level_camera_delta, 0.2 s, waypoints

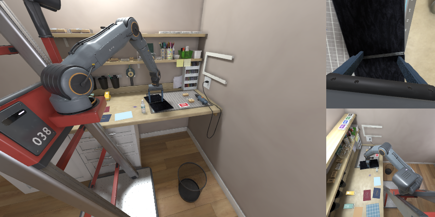R -75 527 1040, 0 100 0, -99 0 -17, 111. Camera 1351, 0 51 86, 100 1 0

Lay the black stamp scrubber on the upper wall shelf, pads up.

R509505462499510499501
